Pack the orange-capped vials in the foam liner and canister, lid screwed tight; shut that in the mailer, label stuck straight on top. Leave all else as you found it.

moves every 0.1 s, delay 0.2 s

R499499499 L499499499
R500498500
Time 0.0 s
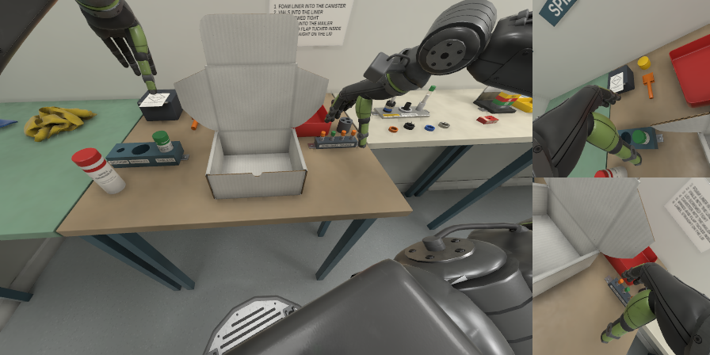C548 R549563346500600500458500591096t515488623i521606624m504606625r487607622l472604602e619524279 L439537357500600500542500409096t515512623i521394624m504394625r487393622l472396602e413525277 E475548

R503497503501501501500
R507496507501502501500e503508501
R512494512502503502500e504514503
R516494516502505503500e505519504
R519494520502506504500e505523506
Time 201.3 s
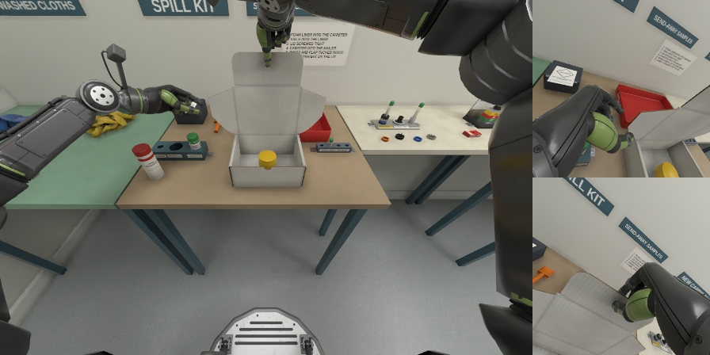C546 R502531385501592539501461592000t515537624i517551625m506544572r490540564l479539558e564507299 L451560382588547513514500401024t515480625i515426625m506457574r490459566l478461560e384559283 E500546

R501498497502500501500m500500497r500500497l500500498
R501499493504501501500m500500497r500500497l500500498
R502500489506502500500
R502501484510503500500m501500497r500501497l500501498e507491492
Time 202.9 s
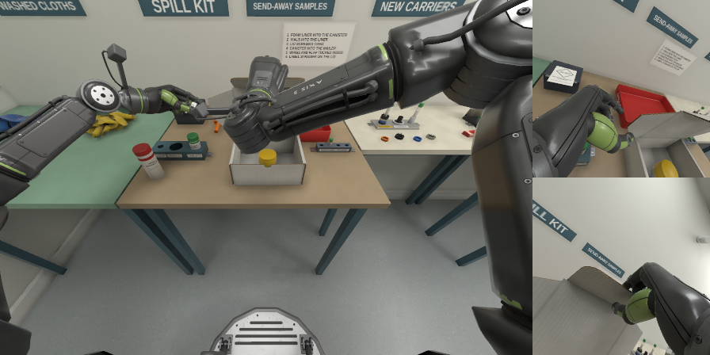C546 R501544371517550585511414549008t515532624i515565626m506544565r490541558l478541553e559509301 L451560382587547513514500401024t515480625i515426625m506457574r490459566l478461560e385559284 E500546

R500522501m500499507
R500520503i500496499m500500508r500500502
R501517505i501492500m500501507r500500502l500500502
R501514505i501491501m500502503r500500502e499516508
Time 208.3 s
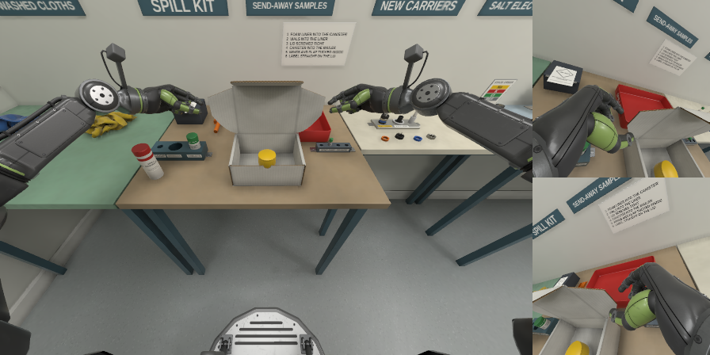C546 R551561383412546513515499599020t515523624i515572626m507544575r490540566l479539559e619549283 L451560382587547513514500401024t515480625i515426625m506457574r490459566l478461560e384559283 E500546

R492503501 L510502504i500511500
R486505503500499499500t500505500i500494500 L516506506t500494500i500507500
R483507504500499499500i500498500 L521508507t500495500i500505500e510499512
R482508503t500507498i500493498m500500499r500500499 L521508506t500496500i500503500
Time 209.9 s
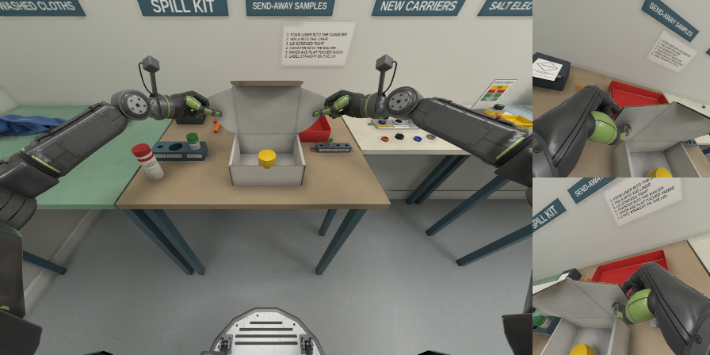C546 R540566386412547512514500599002t515535624i516559626m507544575r490540566l478539560e614549288 L464566386587547513515500401000t515465625i516442626m506457574r490460566l479461559e390560289 E500546

Rt500504500i501495500 Lt500496498i500505498
Rt500504500i500497499 Lt501488495i502512495m500500497r500500498l500500498
Rt500504499i501493498m500500499 Lt502479491i503518491r500500497
Rt501512495i502486494m500500497r500501498l500501498 Lt503475489i504517491m500500497l501500497
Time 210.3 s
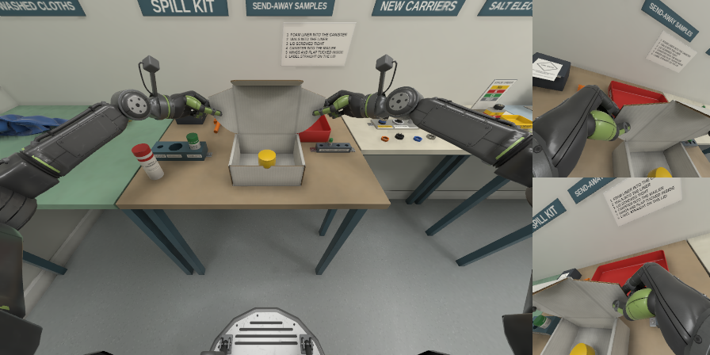C546 R540566386413547512514500599000t515539624i516555626m507544575r490540566l478539560e614549288 L464566386587547513515500401000t515461625i516446626m506457574r490460566l479461559e390560289 E500546

Rt502519491i504478490r500500497l501500497 Lt502474490i502519491m500500497r500500497
Rt502521491i504478490m500500497r500500497l501501497 Lt502477491i502521491m500500497r500500497l501499498
R500498499m500500497r500500497l501501497 Li504522490m500500497l500500498
Rm500500497r500500497 Li504524489m500500497r500500497l500500498
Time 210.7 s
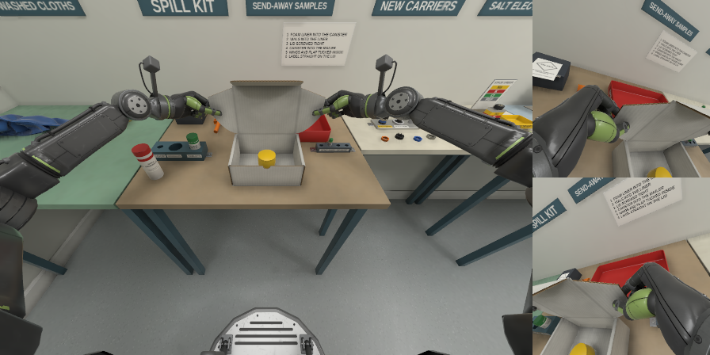C546 R540566386412547512513500599000t515539624i517552625m507544572r490540564l479539558e614549288 L464566386587547513514500401000t515459624i516448625m506456571r490460563l479461556e390560289 E500546

Rt503521491m500500497r500500497l500500498
Rm500500497r500500497l500500498 Li504523490m500500497r500499497l500499498
hold
Rm500500497r500501497l500501498 Lm500500497l500499498
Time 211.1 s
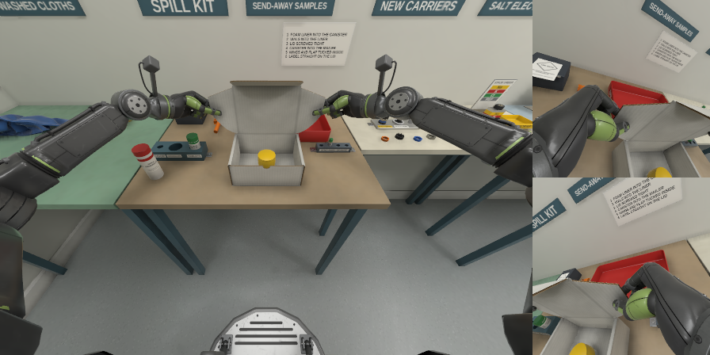C546 R540566386413547512514500599000t515540624i517552626m507544568r490540560l479540554e614549288 L464566386587547513515500401000t515459624i517448626m506456567r491460559l479461554e390560289 E500546

Li504522490m500499498r499499498
Rm500500497l500501498
Rm500501498r499501499 L499499499
Lr500498499l500499499
hold
Rm500500499r500502499
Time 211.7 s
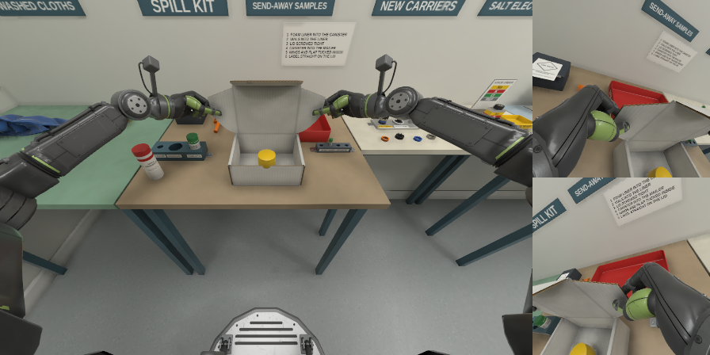C546 R540566386413547512514500599000t515540624i517552626m507545563r490541556l478542551e614549288 L464566386587547513514500401000t515460624i517448626m506455563r490458556l478459551e390560289 E500546

hold
R500499498500501500500 L499499498500499501500
R500499496500504500500 L500499496500496501500
R500498495500507499500 L500499494500493500500
R500498493500509499500 L501499492500492500500
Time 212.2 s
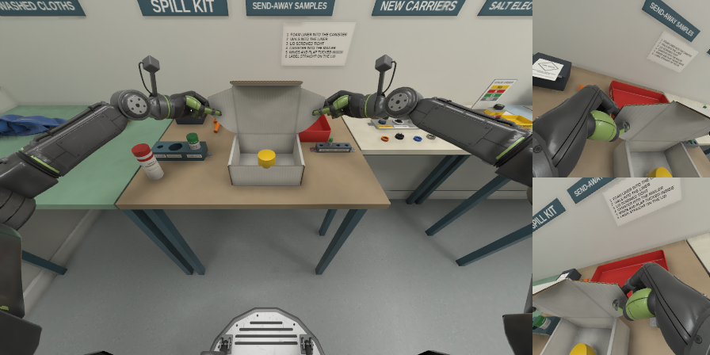C546 R540567385413547513515501599000t515540624i517552626m507545562r490543556l478542551e614548288 L464566386587547514516500401000t515460625i517448626m506455563r490457555l478458551e389560289 E500546

R500498492501510500500 L502499491500491500500
R499499491500509500500 L502500491500490500500e495494494
R498499490500510500500e502492495 L502499492500489500500t504477491e497496496
R497500491500511501500e503504497 L503499492500489500500e499501498
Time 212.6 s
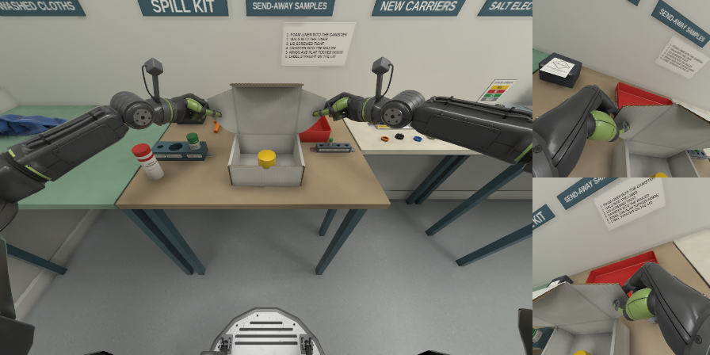C546 R540567383416548525528500596000t515540624i517552626m507545562r490543556l478542551e615539285 L464566384584547525529500404000t515460624i517448626m506455563r490457555l478458551e387557287 E500546

R496499492500512501500 L504500491500488500500e501505500
R494499491500515500500 L506500490500485500500e503506503
R493498489500518500500 L508499489500483500500
R491498488501519501500t505520492 L509499488500482500500
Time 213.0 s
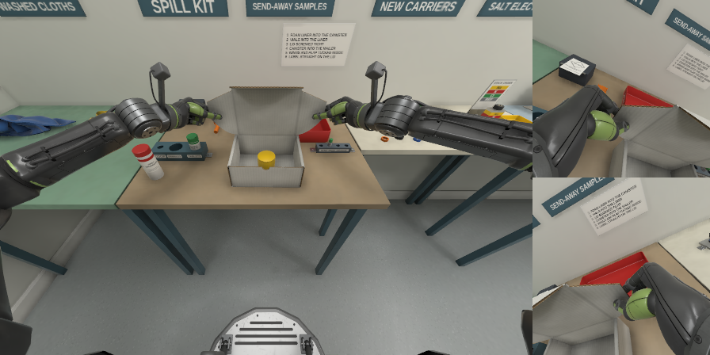C546 R540567380421548539545500589000t514541624i517552626m507545562r490543556l478542551e617540283 L464567381578548541546500411000t514459625i517447626m506455563r490457555l478458551e385557285 E500546

R489498489501518501500 L510499489501481500500t506479491
R488499490500518500500 L512500490501482500500
R488499490500518500500 L513500491500482500500
R487500490500518500500 L513500491500482500500
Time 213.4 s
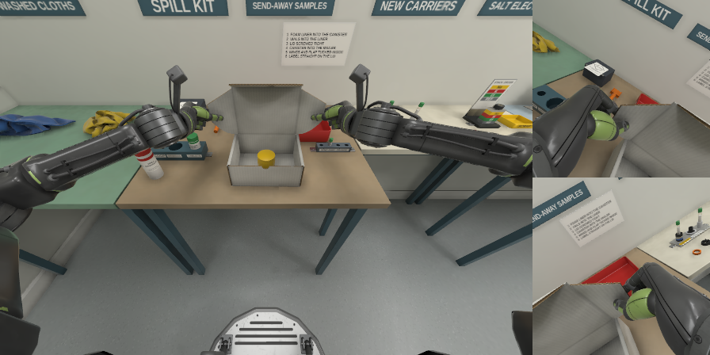C546 R538566377435547560568500573000t515541624i517553626m507545562r490543556l478542551e615543286 L466566377563547561569501428000t515458624i517447626m506455563r490457555l478458551e389559289 E500546

R487500490500517500500e474506524 L513500490500484500500e528500522
R487500491500514500500e475512522 L513500491499486500500e526496520
R488501492499511500500e477513519 L512500492499489500500e524498517
R488501493499509500500e478510516 L512500493500491500500
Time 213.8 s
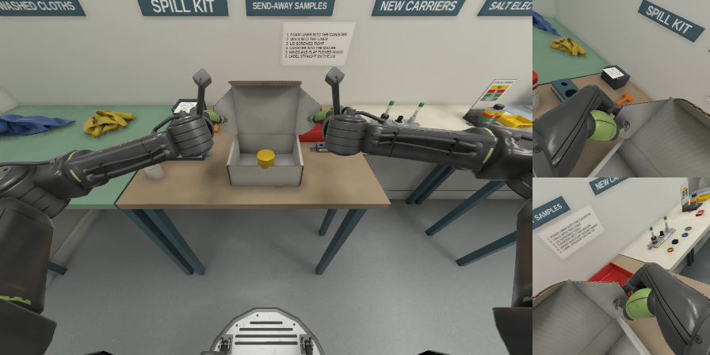C546 R535566374453546575585500553000t515541624i517553626m507545562r490543556l478542551e606544295 L469567374546546576586501448000t516458624i517447626m506455563r490457555l478458551e399561298 E500546

R488500493500507500500e481509513 L512501494499493500500
R488500493500505500500e483510511 L512500494499496501500
R488500494499503500500e485507509 L512500494499498501500
R488501496e487503507 L512500496
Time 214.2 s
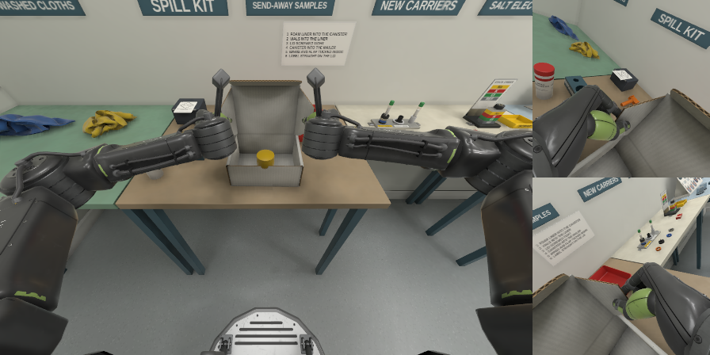C546 R531566371463546581591500541000t516541624i517553626m507545562r490543556l478542551e597548302 L473566372535546581592500460000t517459625i517447626m506455563r490457555l478458551e408560303 E500546

R490501497e490502505 L511502497
R492500497 L509501497
R494500497 L507501497t502478491i504524489
L506501498
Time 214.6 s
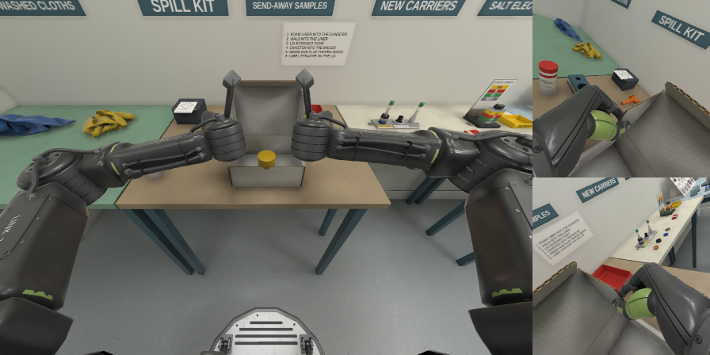C546 R527566370466546582592500539000t517540624i517553626m507545562r490543556l478542551e593549305 L476566371533546582593501463000t518459625i517446626m506455563r490457555l478458551e412560306 E500546

hold
R496500499
hold
Rt502518493i503480492 Lt501482493i504522491
R494500499t501514494i502484493 L506501499t500485494i503519492
R492500499t501512496i502486495 L508501499t500488495i503516494
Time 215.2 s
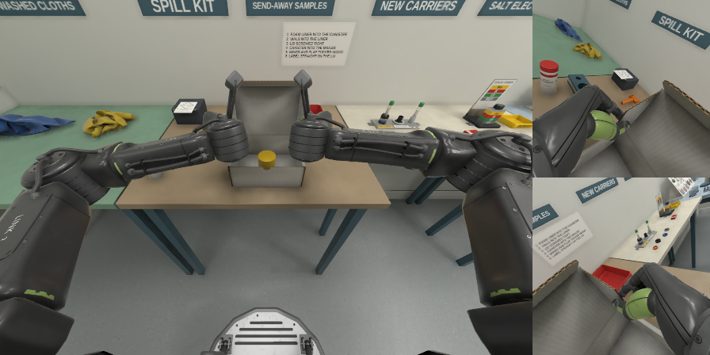C546 R527566370466546582592500538000t517540624i517553626m507545562r490543556l478542551e592550305 L477566370532546583593501463000t517459625i516446626m506455563r490457555l478458551e413560306 E500546

R490501499t500510496i502487495 L510501499t499489496i500515494
R488502498t500508497i502487495 L512502498t496490496
R488504496t499507498 L513504496t497491497i500514495
R489507494t499506498i502486495 L512507494t499492497
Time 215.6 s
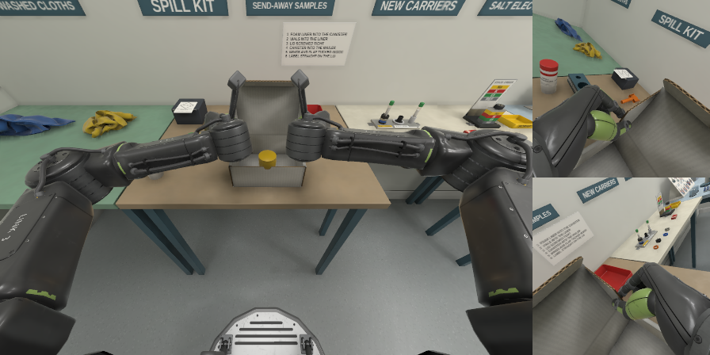C546 R525566370466546582592500538000t517540624i516556627m507545562r490543556l478542551e590550306 L478567371532547582593501463000t518459625i518445627m506455563r490457555l478458551e415560307 E500546

R492510492 L510510492t500492498
R495512491i502485496 L508513491t500493498i502515495
R497515490m500500501 L506516490r500500501l500500501
R499516489t500508498r500500501e502514499 L503517490e499507498
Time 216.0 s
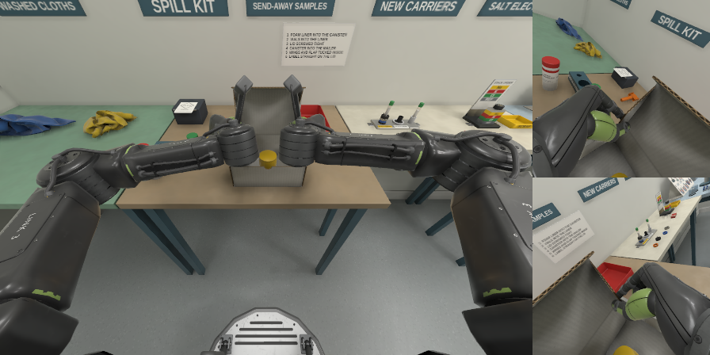C546 R523568368466546582592500538000t516538624i515559627m507545562r490543556l478542551e588551307 L481568369532546583593501463000t516461625i516442627m506455563r490457555l478458551e417561308 E500546

R501517490e503521498 L501517490r500501501e495506497
R502516492l500500501e503522497 L499516491m500500501
R503515493m500500501e504520496 L498515492
R503513494i502487496e503516496 L498513494
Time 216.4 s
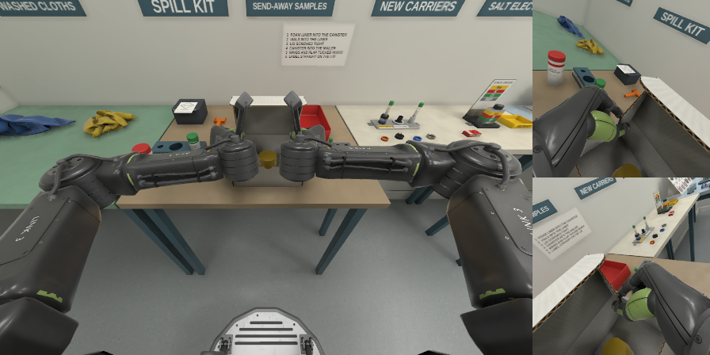C546 R523573364466546582592500539000t515537625i516557627m507545563r490543556l478542551e589557307 L481574365532546583593501463000t515461625i516442627m506455563r490457557l478458551e416564307 E500546

R502510496r500499500e503514497 L500510495e496509496
R501508497e501512497 L500508497e499511497
hold
hold
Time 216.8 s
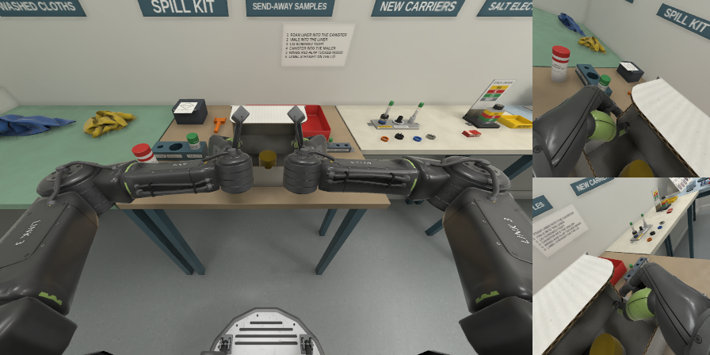C546 R524578361465546582592500539000t515537625i516555627m507545564r490543557l478542552e591564305 L480578362533546582593501462000t515460625i516444627m506455564r490457557l478458552e414567306 E500546

Ri502490497
Rt501503499i501495499
Rt500499500i500501500e499507499
Rt500497500i499502500
Rt500496500i499504500 L502502499
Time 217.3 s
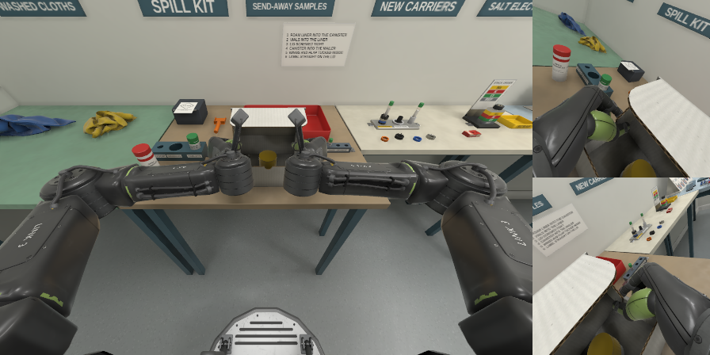C546 R525579361465546582592500539000t515537625i516556627m507545564r490542557l478542552e591565305 L479579362533546582593501462000t515461625i516444627m506455564r490458557l478458552e414569305 E500546

Rt500488500i499513499m500499503r500499502l500499502
Rt500492500i499512498m500499505r500499504l501498503
Ri499510497m500501504l500499502
Ri500504497m500501504r500497504l501498503
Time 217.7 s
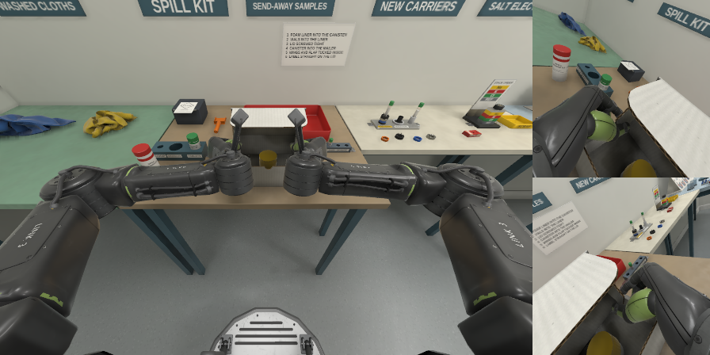C546 R524580361465547581592500540007t515532625i515562627m507545565r490542557l478541552e591567305 L479579362533546582593501462000t515460625i516444627m506455564r490457557l478458552e414569305 E500546

Ri500500498m500500502r500498504l501498503
Rm499500502
Rt500501500i500496501m499499504l500500502
Ri501495501r500501502
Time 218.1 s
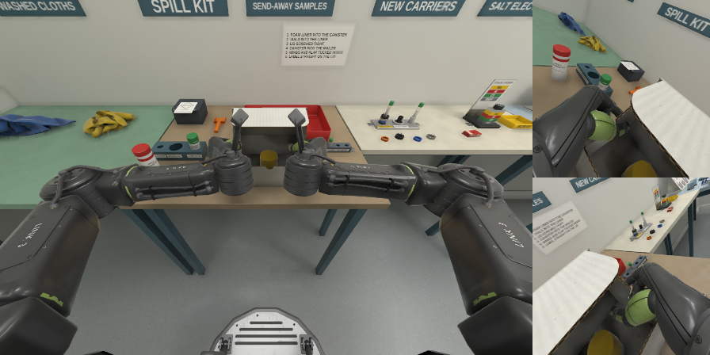C546 R524580361465547581592500540017t515527625i514572623m507545570r490539563l479538556e591567304 L479579362533546582593501462000t515460625i516445626m506455564r490457557l478458552e414569305 E500546

Ri501494501
Ri501494501m500500501l500501501
Ri500494500
Ri500495500
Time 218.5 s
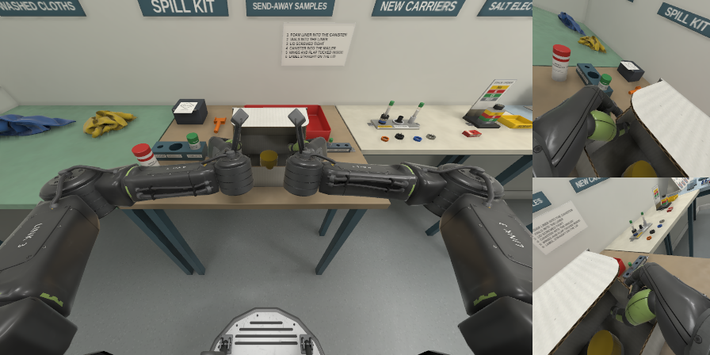C546 R524580361465547581592500540014t515527625i515570625m506543574r490540565l478538558e591567304 L479579362533546582593501462000t515460625i516445626m506455564r490458557l478458552e414569305 E500546

R500499498l501500501
R500499497i500496500e499507499
R500499493e498508499
R500499487
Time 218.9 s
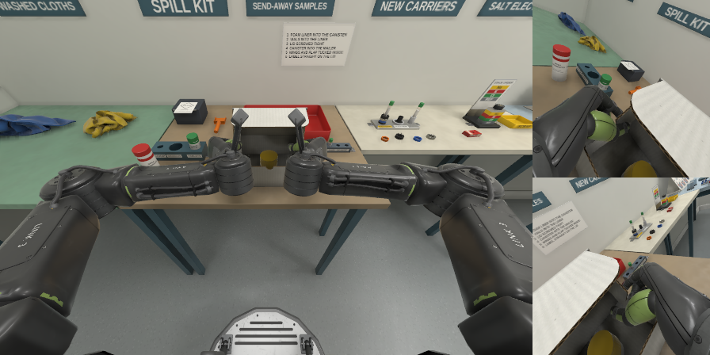C546 R524580361465547581592500540013t515527625i515567625m506543574r490540566l478539559e591567304 L479579362533546582593501462000t515460625i516445626m506455564r490457557l478458552e414569305 E500546

R504498483500498499500
R509497481500496500500
R516496482500492500500
R523495486500488500500t500499500i500499499
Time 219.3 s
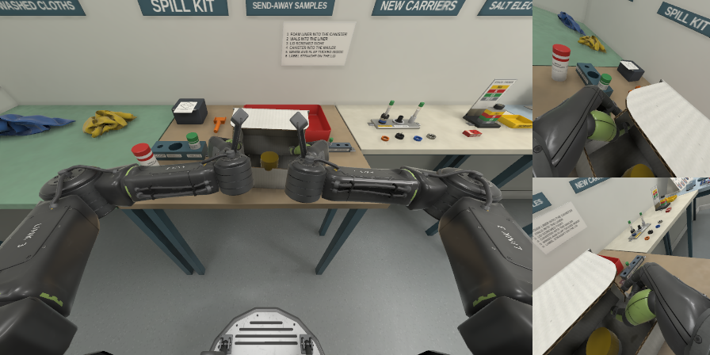C546 R525579356464547580591500541012t515527625i515565626m506543574r490540566l479539560e592569303 L480579362534546582592501462000t515461625i516446626m506455564r490457557l478458552e414569305 E500546

R527493490500486500500t500487500i500513500e551488463
R529492493499484499500t500476500i500527500
R524490495497483497500t501465499i500536500
R516487496495484496500t500471498i500528498
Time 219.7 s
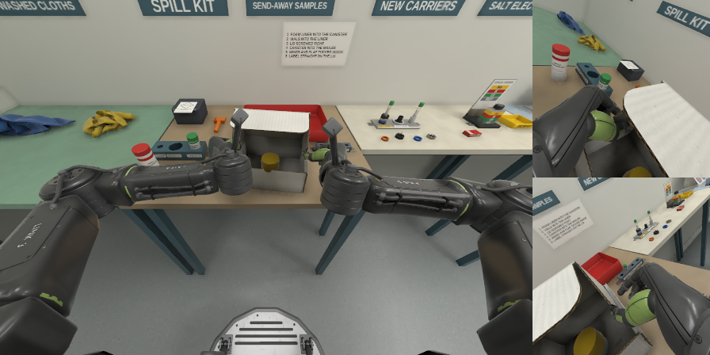C546 R534578349452547574583500555016t515524625i515567625m506544574r490540566l479539560e609567292 L480579362534546582592501461000t515461625i516446626m506455564r490458557l478458552e414569305 E500546

R507484498494486494500t500484497
R500483499493488491500
R495481501491488490500
R493480502491488490500i500501500
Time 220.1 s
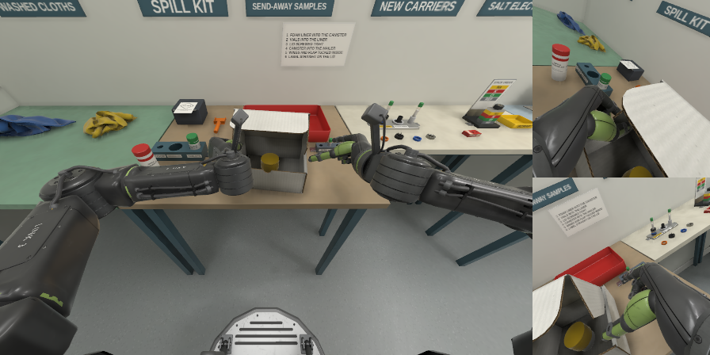C546 R540573347439555557568499573070t515489623i515604624m506544574r490540566l479539560e622559277 L480579362534547582592501461000t515461625i516446626m506455564r490457557l478458552e413569305 E500546

R493479503491489489500 Lt499492498
R494479505491489489500
R492480506491488489500e487478515
R491480507491488489500
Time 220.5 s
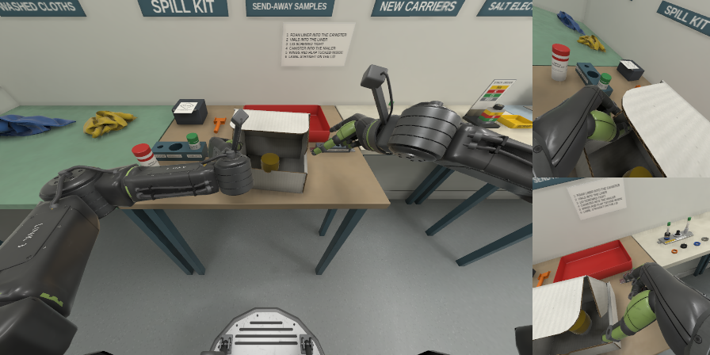C546 R539566348441571538554500584071t515488623i515604624m506544574r490540566l479539560e621552280 L480579362534547582592501461000t515461625i516447626m506455564r490457557l478458552e413569305 E500546

R490481508491489489500
R489482508491489489500
R486483509491488489500
R484485510491489489500
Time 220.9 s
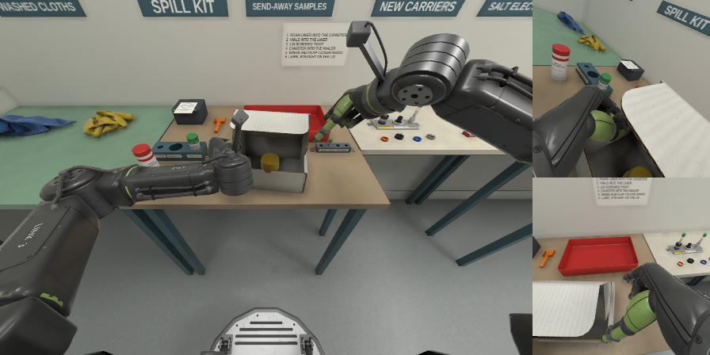C546 R535558351449584517539505592071t515488623i515604624m506544574r490540566l479539560e614543287 L480580362534547582592501461000t515461625i516447626m506455564r490458557l478458552e413569305 E500546

R481488511491489488500
R478489511491489489500
R473492511491489489500
R470495511492489489500
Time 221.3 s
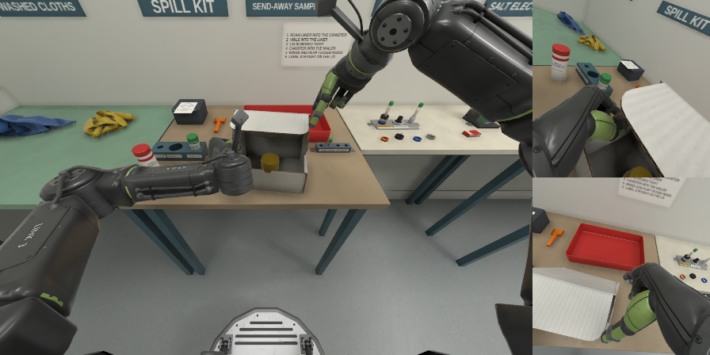C546 R529552355463593496524513596071t515488623i515604624m506544574r490540566l479539560e601535297 L480580362534547582592501461000t515461625i516447626m506455564r490458557l478458552e414569305 E500546

R466498511492489489500
R462501510492489489500 Lt501492497
R462504508492490490500
R465505507493492492500
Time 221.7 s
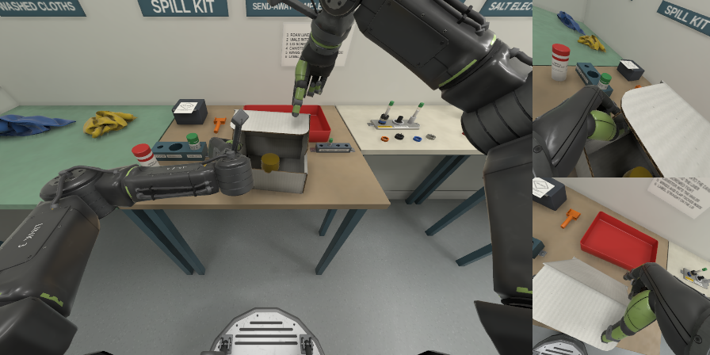C546 R517550359482596478510524597071t515488623i515604624m506544574r490540566l479539560e581528305 L480580362534547582592501461000t515461625i516447626m506455564r490458557l478458552e414569305 E500546

R473504505496494494500
R482503503498496496500
R491501501499498498500
hold
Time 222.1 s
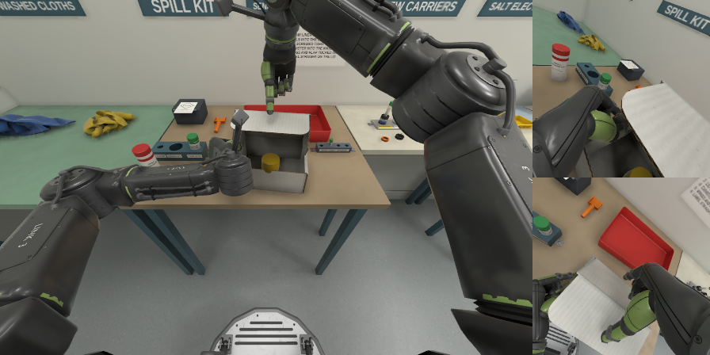C546 R503552362498594466501534594071t515488623i515604624m506544574r490540566l479539560e558525309 L480580362534547582592501461000t515461625i516447626m506455564r490458557l478458552e414569305 E500546

hold
hold
hold
hold
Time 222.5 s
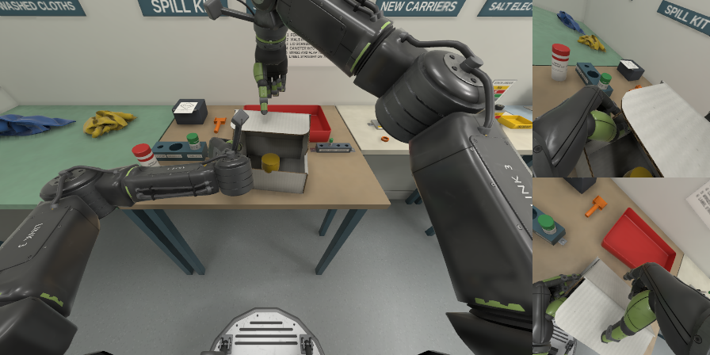C546 R500553363501594465500535594071t515488623i515604624m506544574r490540566l479539560e553525309 L480580362534547582592501461000t515461625i516447626m506455564r490457557l478458552e414569305 E500546

R501499499
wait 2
R501499499
Ri501502499m500500503r500500501
Ri503502499m499504520r500497510l500500502
R501499499i505502499m498525542r498510538l501499523
Ri505503499m498549544r496542553l497520545
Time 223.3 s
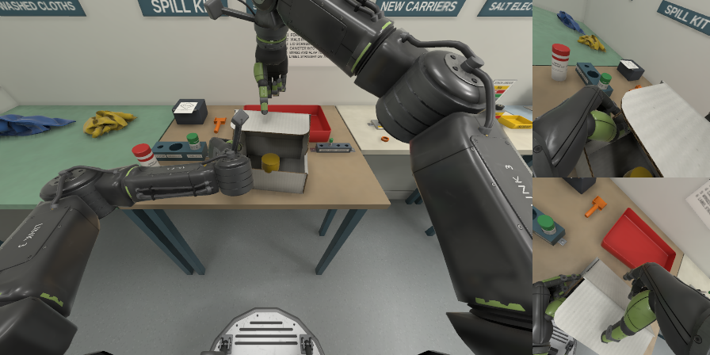C546 R500553363500594465500535594071t515488623i516603625m506543577r490540567l479539560e553525309 L480580362534547582592501461000t515461625i516447626m506455564r490457557l478458552e414569305 E500546

Rm499556528r497560542l491554542
Rm500533509r499554516l492563518
Rm500518500r501527501l496540498
Rr501513498l501516494
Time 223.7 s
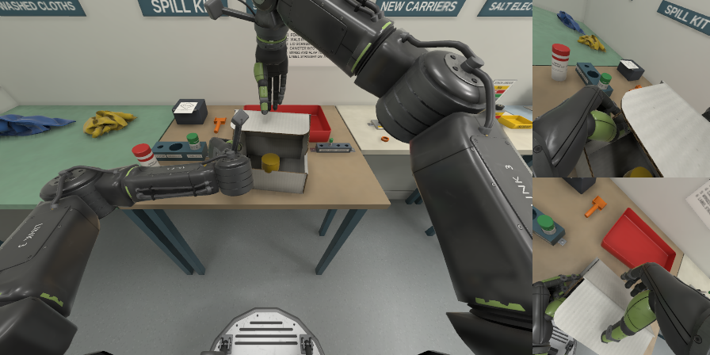C546 R500553363500594465500535594096t515488623i521601626m504596626r487587624l473574610e553525309 L480580362534547582592501461000t515461625i516447626m506455564r490458557l478458552e414569305 E500546

Rl500507496
Rr500503499
hold
hold
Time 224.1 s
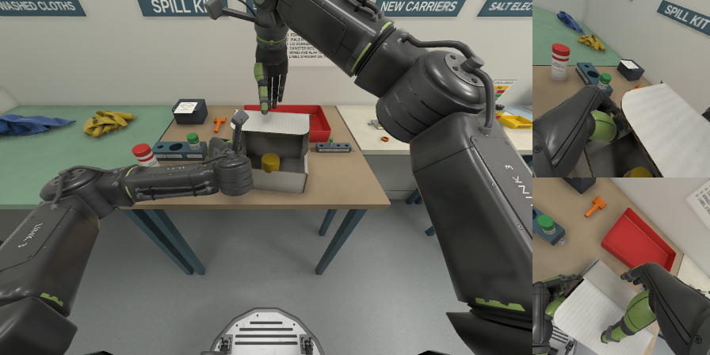C546 R500553363500594465500535594096t515488623i521601626m504606625r488607622l472602604e553525309 L480580362534547582592501461000t515461625i516447626m506455564r490457557l478458552e414569305 E500546

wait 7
Rl500502499
hold
hold
hold
R502500498499501500500t500515502i500495500m500491500r500491500l500494503
R503500496499502500500t500516502i500491500m500488500r500488500l500491505
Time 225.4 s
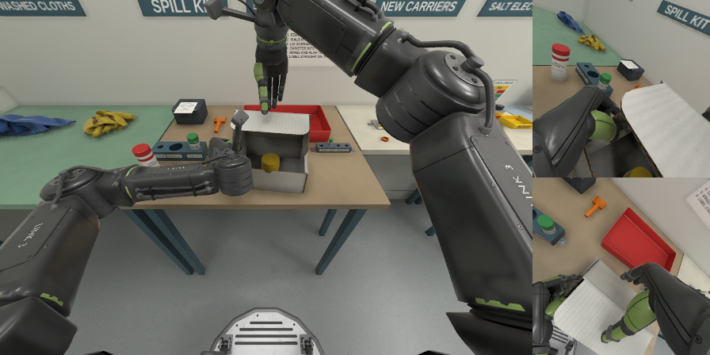C546 R500553363500594465500535594096t515488623i521601626m504606625r488607621l472604602e553525309 L480580362534547582592501461000t515461625i516447626m506455564r490457557l478458552e414569305 E500546

R505501494498504500500t500509501m500488500r500488500
R506502493497505500500t500495500i500505498m500502500r500502500l500501499
R507503492496506501500t500492500i500508499m500505500l500504498e507499500
R507503492497506501500
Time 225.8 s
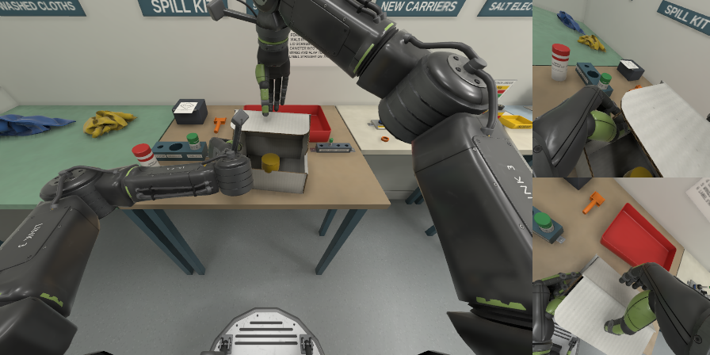C546 R501553361499593462504538593077t515501625i521592626m504594625r488594622l472596607e555526309 L480580362534547582592501461000t515461625i516447626m506455564r490458557l478458552e414569305 E500546

R506504493498505500500l501500500
R503507494498503500500l501500500
R501506495
R501504497499500500500l500501500 Lt501493498i501507498
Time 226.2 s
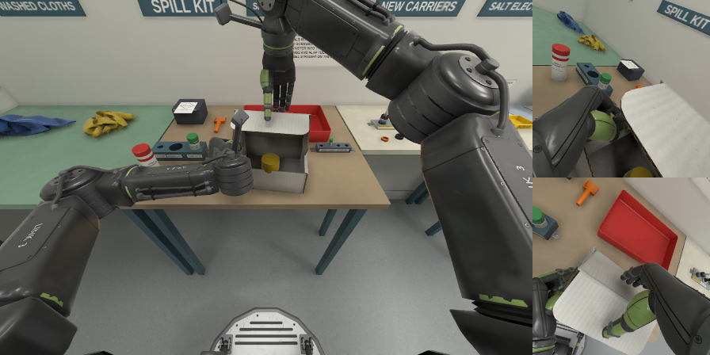C546 R504555358495591459511541590091t515494624i521600626m504599625r488600622l472599605e558526309 L480580362534547582592501461000t515461625i516447626m506455564r490457557l478458552e414569305 E500546

Lt500498499i500502499
Lt500501500i500499500
Lt500503500i500497500
Lt500505500i500495500
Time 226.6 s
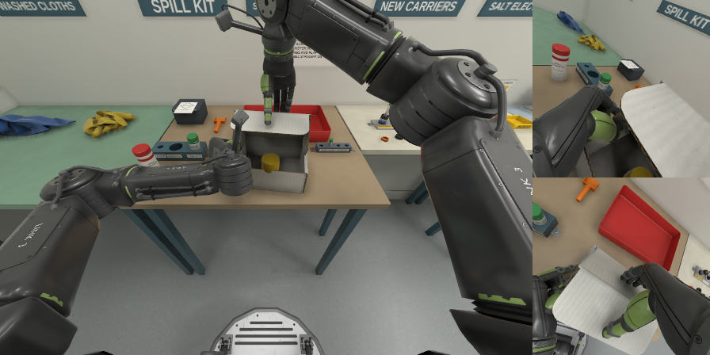C546 R504557358495590458511543590091t515494624i521600626m504600625r488600622l473600605e559527309 L480580362534547582592501461000t515462625i516446626m506455564r490457557l478458552e414569305 E500546

Lt500508499i499491499m500500502r500500503l501502503
R500499498 Lt500505500i499493500m500503505r500501504l500501503
Lt500502500i499496500m500502505l501502505
Lt500504500i499495500m500500503r500503504l500500503
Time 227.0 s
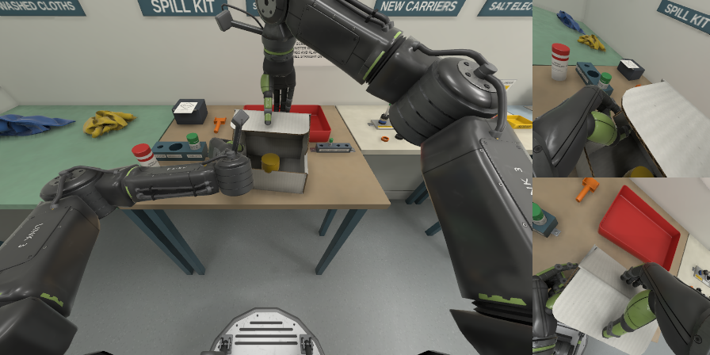C546 R504557358495590458511543590091t515494624i521600625m504600625r488600622l473599605e559527309 L480580362534547581592501461003t515467625i516442626m506455565r490458557l478459552e414569305 E500546

Lm500500502r500502504l500500503
Lm500500502l500500502
Li500499500m500500502r500500502
Ri501499500 Lm500500502r500500502l501500501
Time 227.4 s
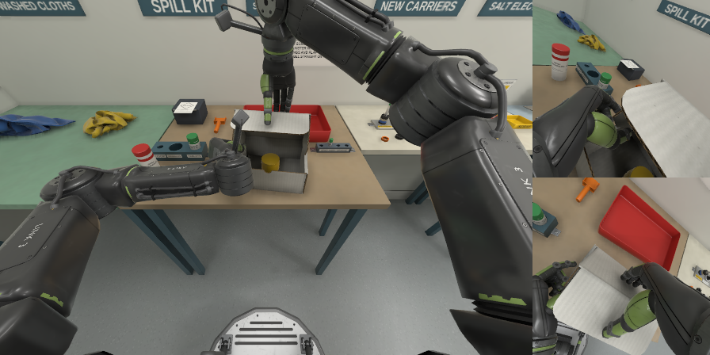C546 R504557357495590458511543590092t515494624i521600625m504600625r488600622l473599605e559527309 L480580362534547581592501461011t515472624i515435625m506457570r490460563l478460557e414569305 E500546

L500499497m500500502l501500501
L500499496m500500502r500499501e502507499
Ri500499500 L499499492m500499502l500501501e501513497
Rt500504500r500496500l499498501 L498499487
R500500498503500500500t500504501i499497501m500498501r500494500l500496502 L493498483500502500500
